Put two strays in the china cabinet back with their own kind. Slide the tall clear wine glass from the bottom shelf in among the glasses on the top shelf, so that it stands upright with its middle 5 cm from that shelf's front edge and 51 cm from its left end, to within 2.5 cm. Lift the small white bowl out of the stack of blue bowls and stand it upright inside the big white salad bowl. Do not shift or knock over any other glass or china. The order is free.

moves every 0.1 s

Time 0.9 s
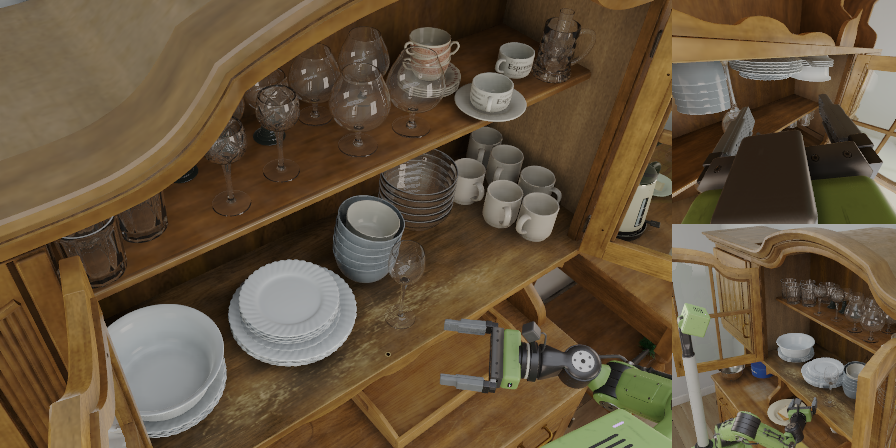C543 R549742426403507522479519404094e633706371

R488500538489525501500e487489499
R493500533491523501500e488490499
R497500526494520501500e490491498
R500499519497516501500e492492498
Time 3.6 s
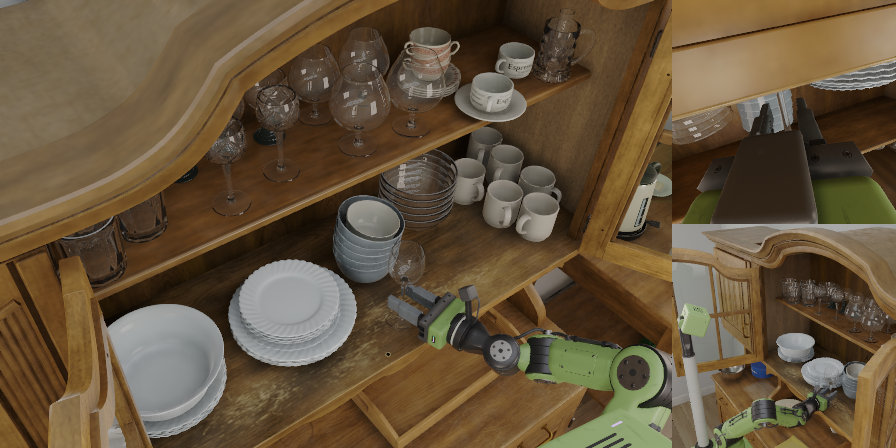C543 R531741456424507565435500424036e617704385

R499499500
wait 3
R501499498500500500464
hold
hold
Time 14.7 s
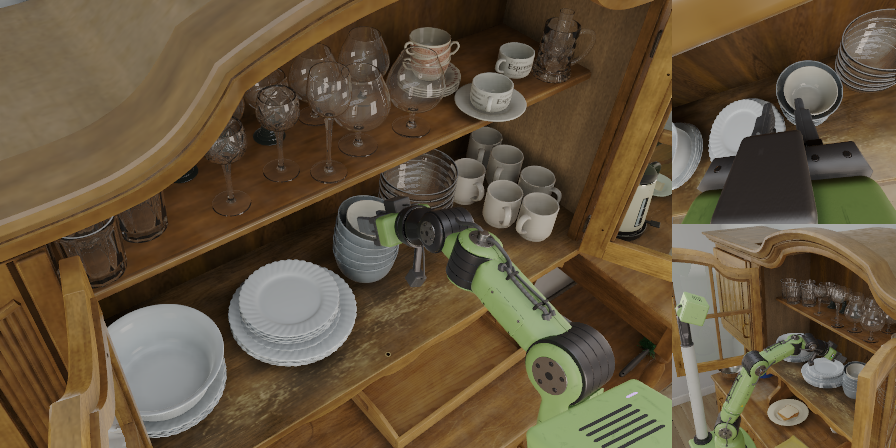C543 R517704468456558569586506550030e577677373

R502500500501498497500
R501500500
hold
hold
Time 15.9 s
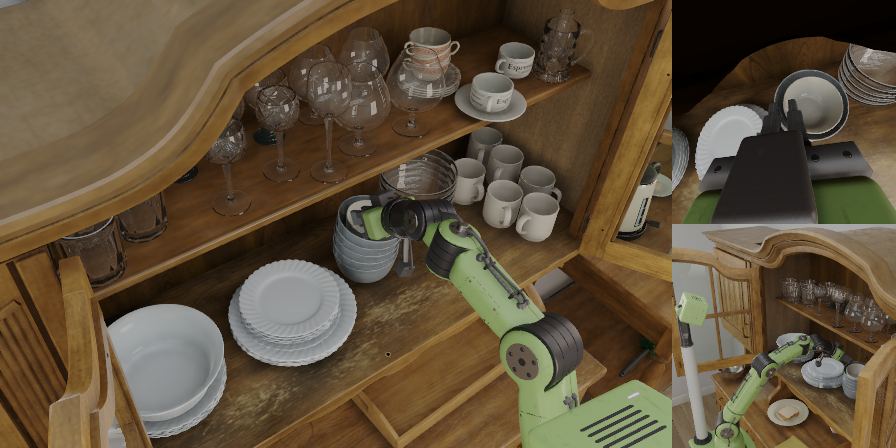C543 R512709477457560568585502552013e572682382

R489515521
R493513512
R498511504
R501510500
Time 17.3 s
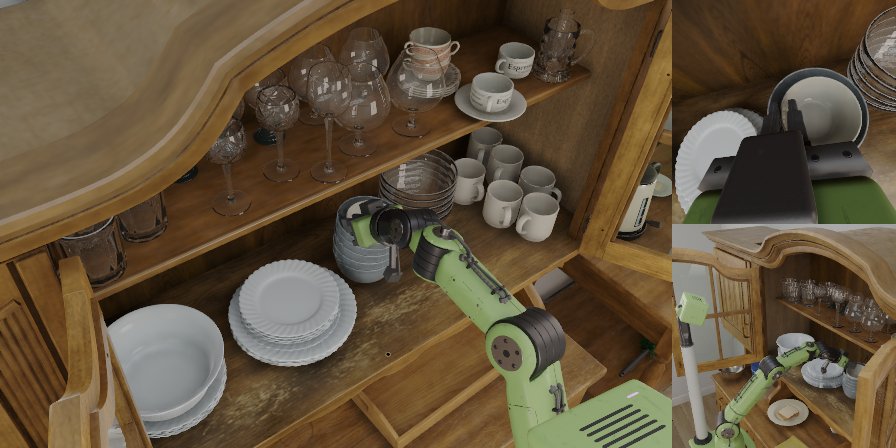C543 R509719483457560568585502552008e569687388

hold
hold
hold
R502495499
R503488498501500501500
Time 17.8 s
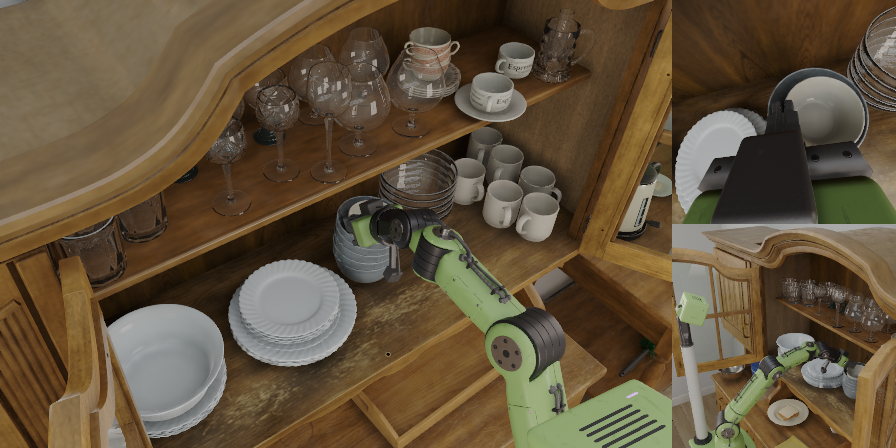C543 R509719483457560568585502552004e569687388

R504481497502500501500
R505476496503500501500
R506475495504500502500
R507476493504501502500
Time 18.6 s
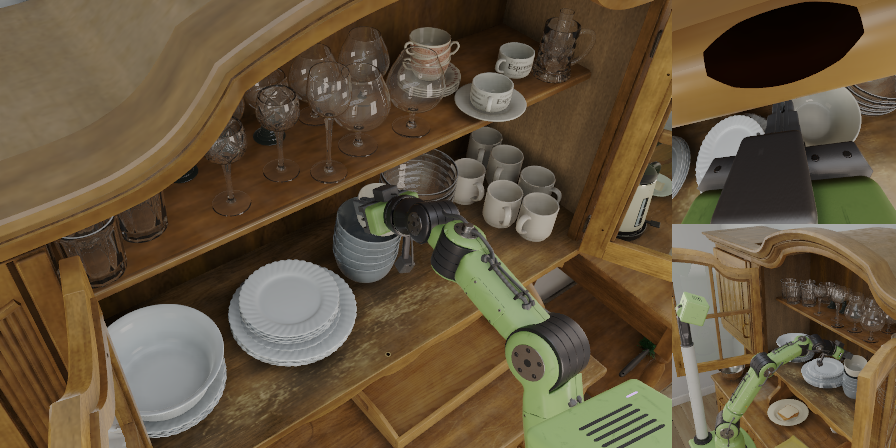C543 R514702477455551573586502551004e574680379

R506487466502498501500
R494495457501494499500e511486471
R479502454501490496500
R468505456502487495500
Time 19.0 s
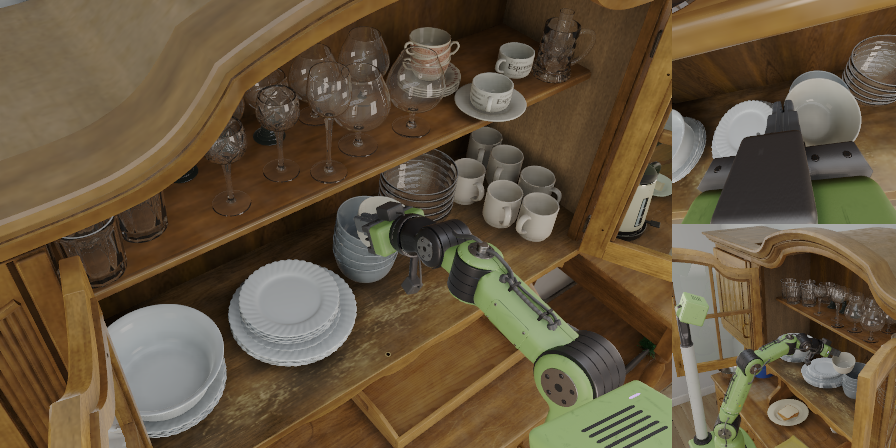C543 R511700461450550571582500557004e578674367

R461506458502485495500
R460506459502485495500
R461506458502484495500
R461506457503484495500
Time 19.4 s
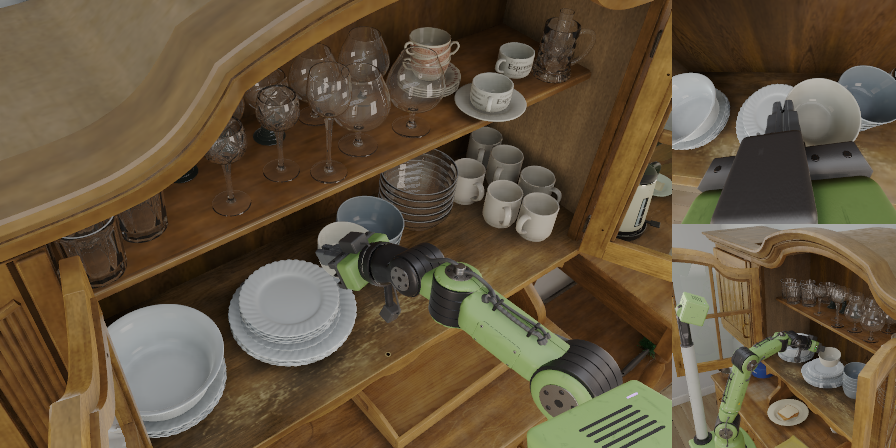C543 R494703444440552560567492574004e576673362

R461505458503484496500
R460505459503484496500
R460505461503485497500
R458505462503485497500
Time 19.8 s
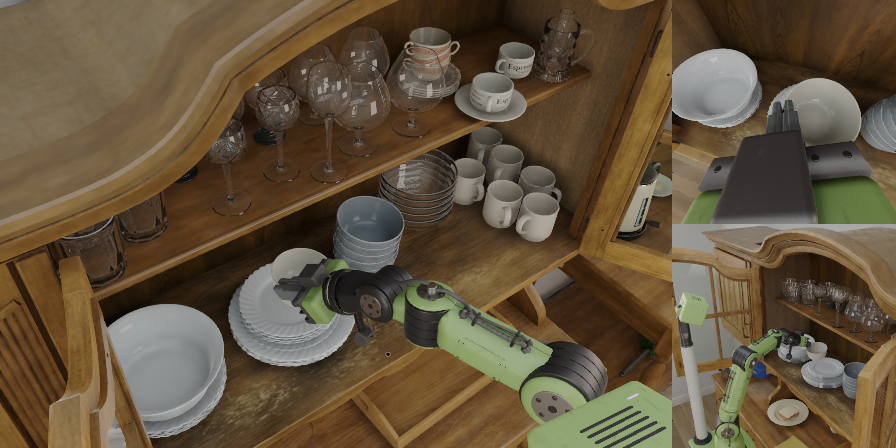C543 R476706427431554548548485587004e571673362

R457504464502486498500
R456503466502487498500
R455502469502487499500
R453502471501488499500
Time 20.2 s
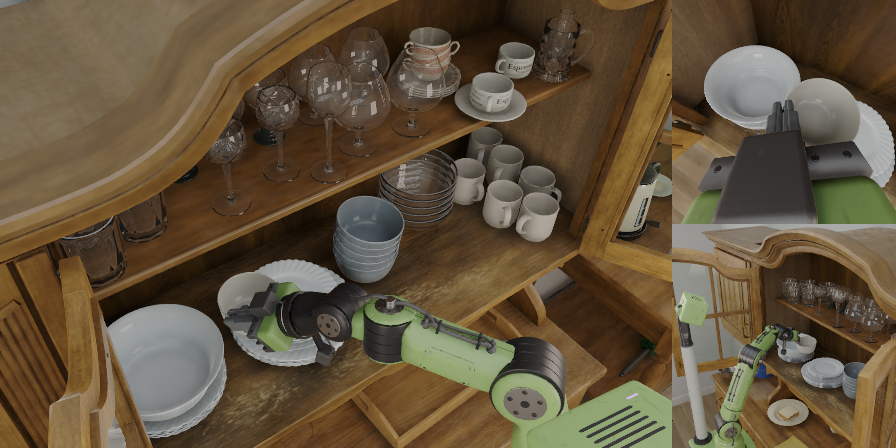C543 R457708413424555534529482594004e561677367

R452501473501488500500
R451500473501489500500
R454503477501490500500
R460509480500491500500
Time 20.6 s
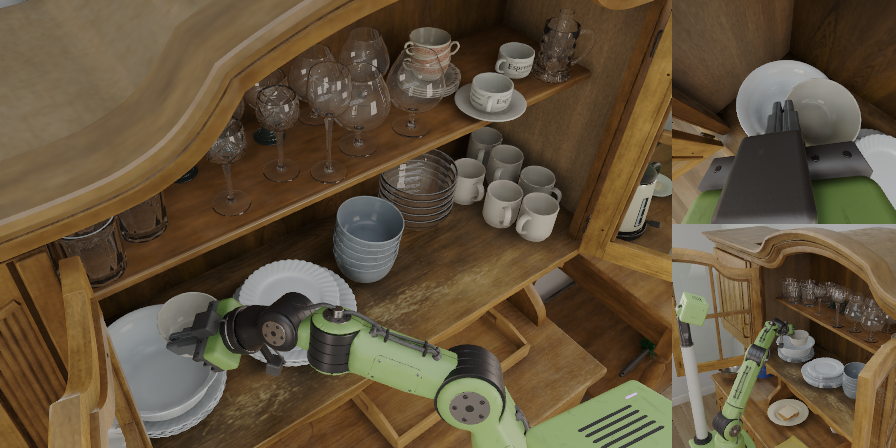C543 R438710403421556523515481597004e544686369

R470515486500493499500
R482519492
R492519497500499499500
R498516500500500498500
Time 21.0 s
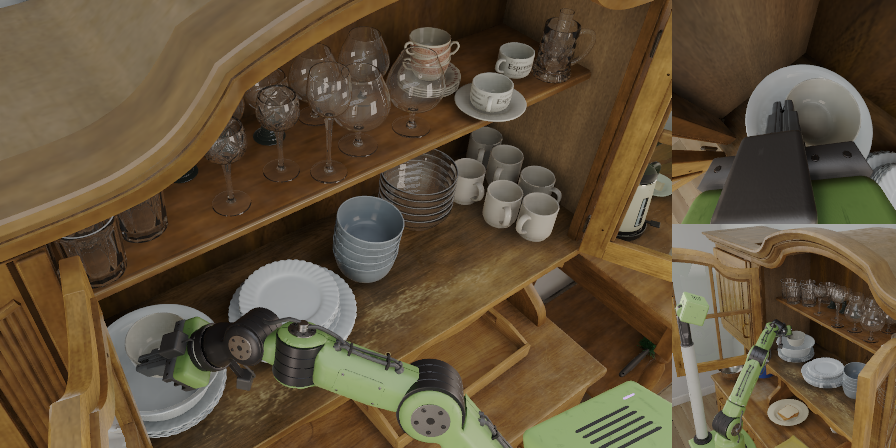C543 R425718398420558517507481598004e534693369

R501510501
hold
R502499499
hold
hold
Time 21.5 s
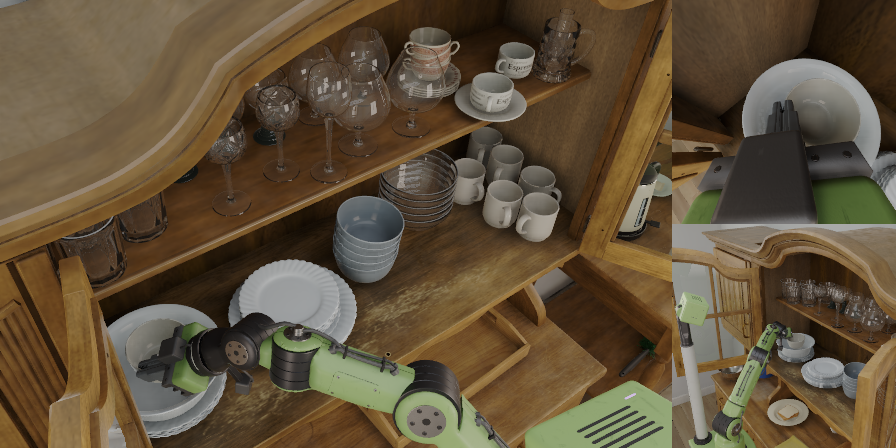C543 R425721398421559517507481598004e533694369

hold
hold
R503498501
hold
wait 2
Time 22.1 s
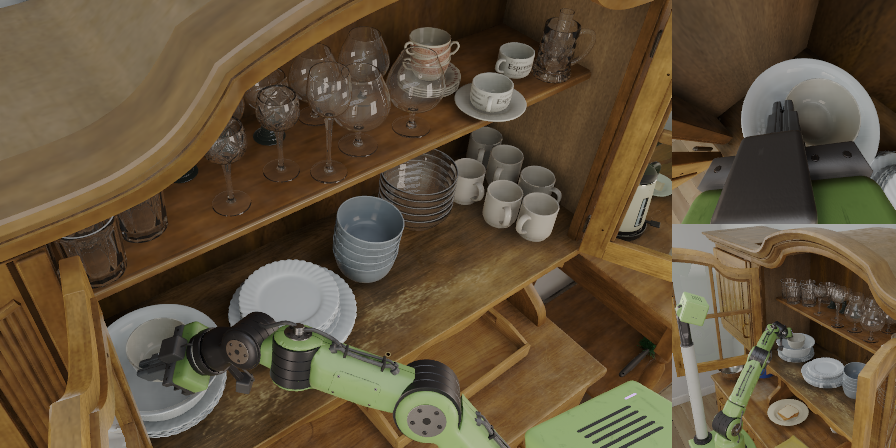C543 R425721399421559517507481598004e533694370

R501503499500500499500
R499509499499500498500
R497515498498500497500
R498518498498501497500
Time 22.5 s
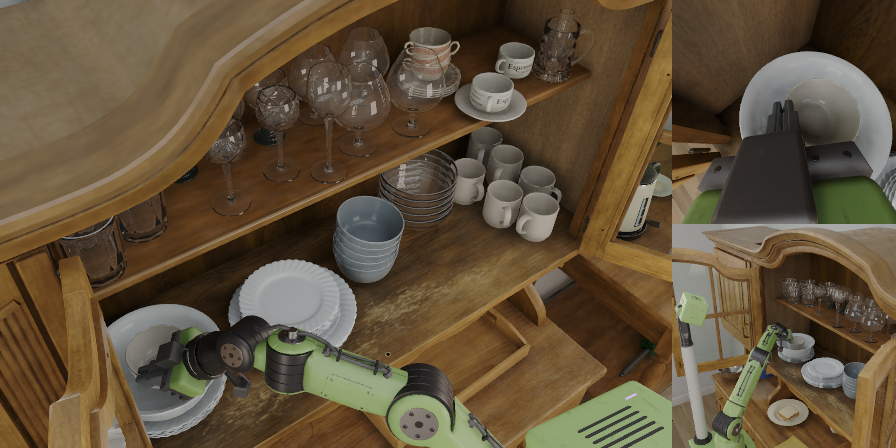C543 R424727398423562515506483598004e531697370

R499514499
R501510499500500499500
R503506500
R503505500
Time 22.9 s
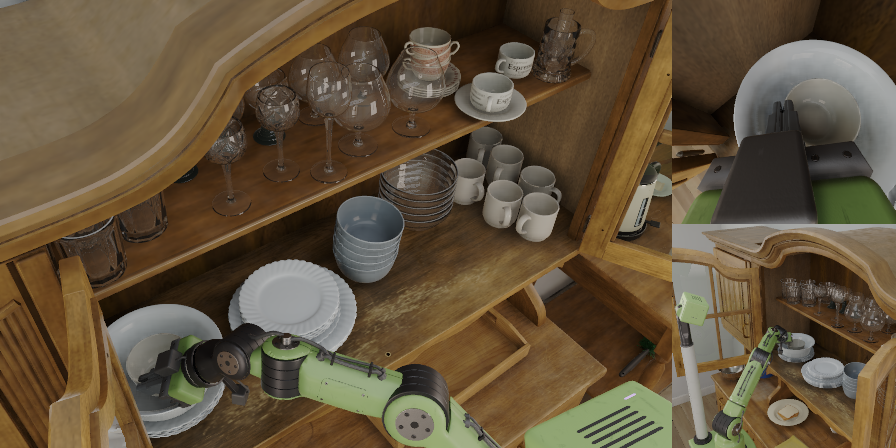C543 R423732398424563515506484599004e530698370

R502502499
R502500499
hold
hold
R502499500499500500518
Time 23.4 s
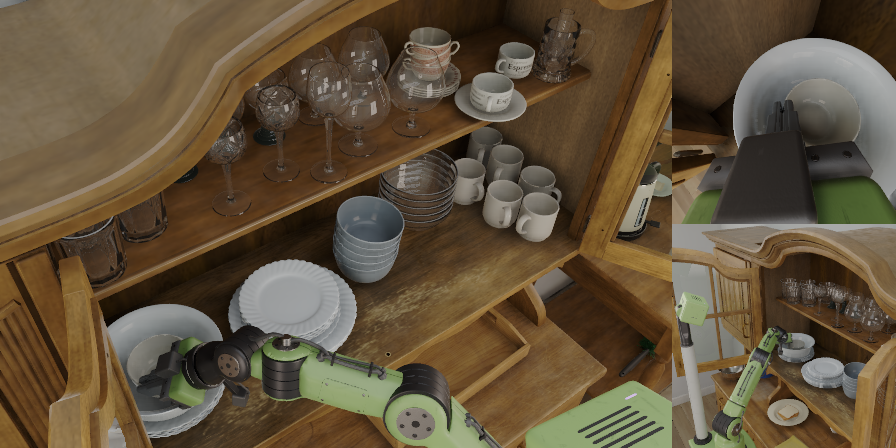C543 R423732398424563515506484598004e530698370

hold
R502500500500500500500
hold
hold
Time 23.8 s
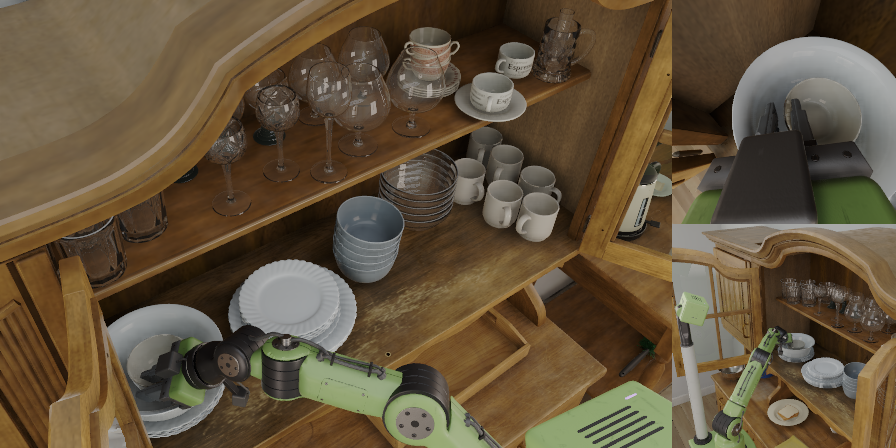C543 R423733398424564515506484599022e530698371

hold
R503495499
R505489499
R507482499
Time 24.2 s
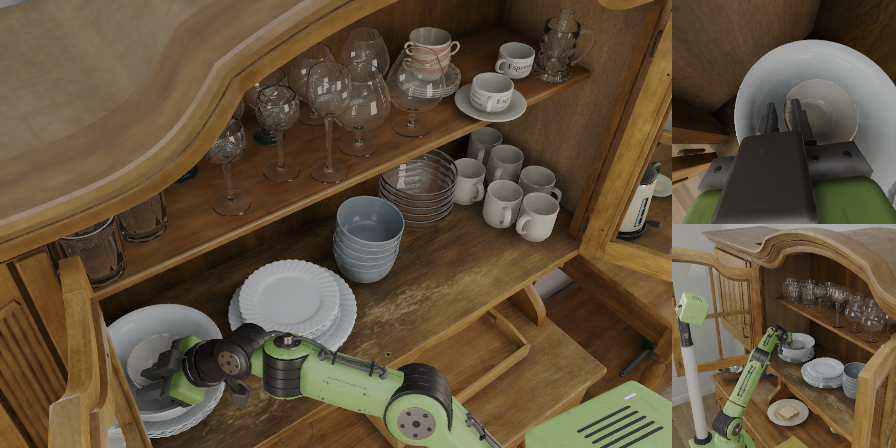C543 R424730398424563515506484598022e530698370

R510476498
R517472497
R527471494
R538475493e536473503
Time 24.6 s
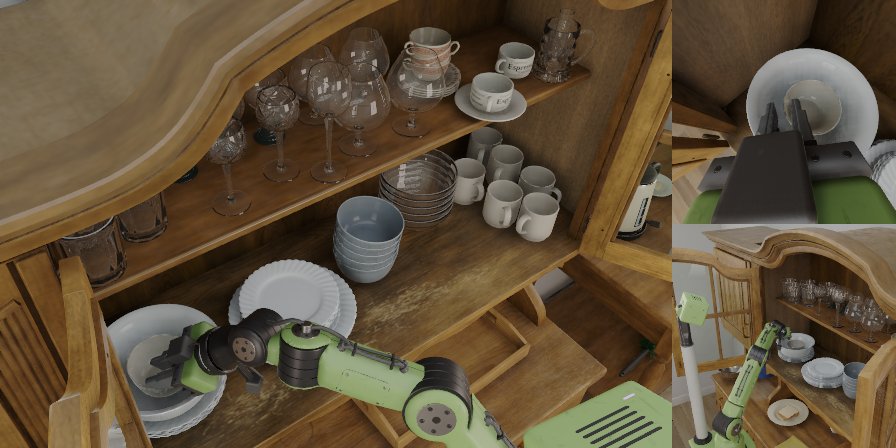C543 R432719396424563515506484598022e536691369

R545480492
R547485492
R546488491
R540489491
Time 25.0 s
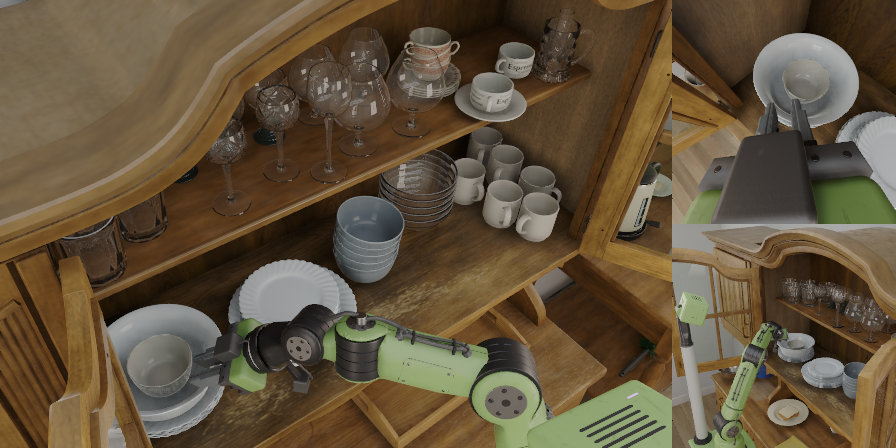C543 R450713393424563516507484598022e556680368

R534491492
R526493494
R519495497
R512496498
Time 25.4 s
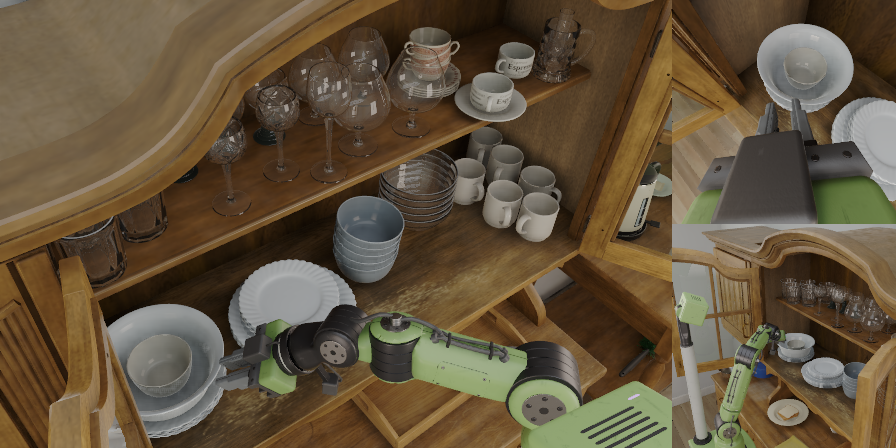C543 R460711391424563516507484598022e566675363

hold
hold
hold
R502499500
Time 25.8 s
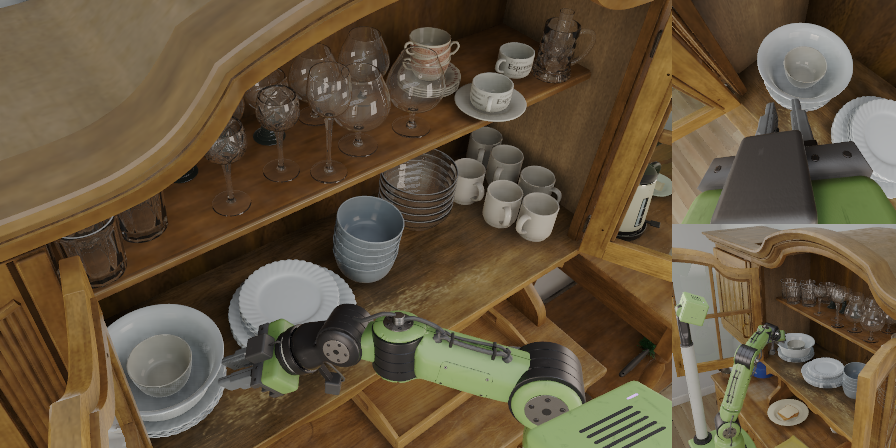C543 R460711391424563515506484598022e567674363

hold
hold
hold
hold
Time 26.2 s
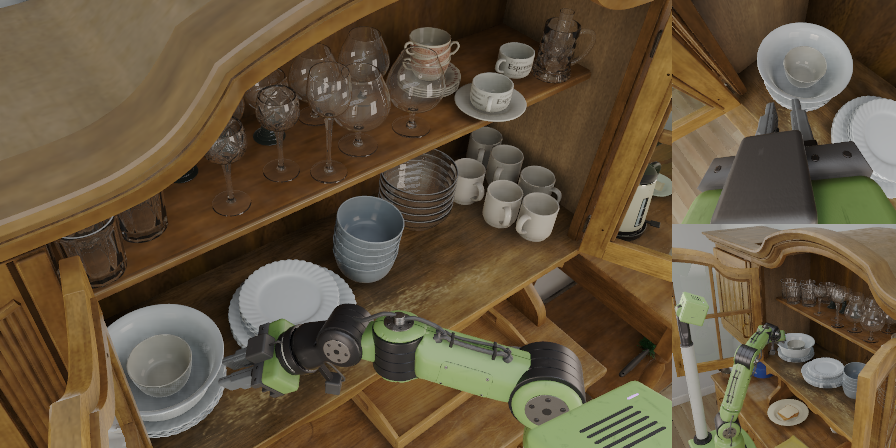C543 R460711391424563515506484598022e567674363

hold
hold
hold
hold
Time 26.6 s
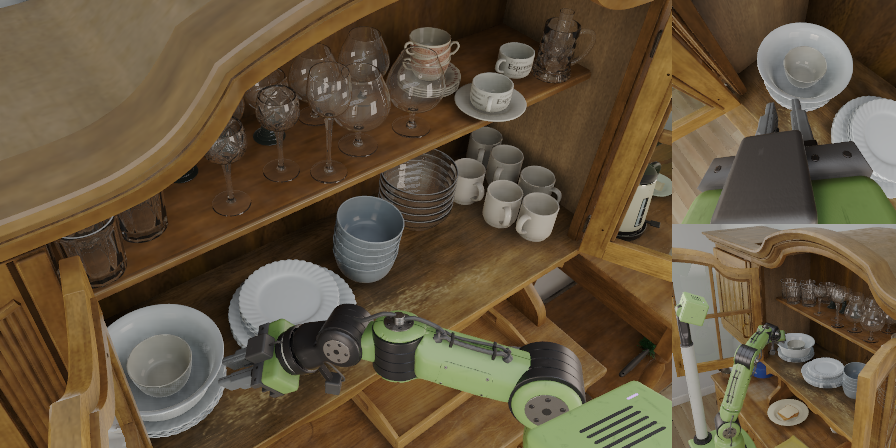C543 R460711391424563515506484598022e567674363

done
